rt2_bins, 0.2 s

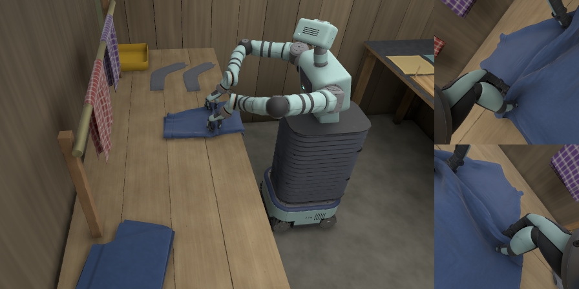R 601 -96 818, 0 0 -100, 100 7 0, 11, tips 13 25 105, 18 47 107, 4 50 106. L 610 81 818, 0 -1 -100, -99 13 0, 11, tips 13 -24 105, 18 -48 106, 3 -48 105. Base. Camera 808 1422 1893, -12 -75 -66, -99 13 4

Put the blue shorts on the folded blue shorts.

0 126 128 128 128 128 128 255 128 126 128 127 129 128 128 126 128 126 128 128 128 128 128 255 128 126 128 128 126 128 128 130 128 128 128 128
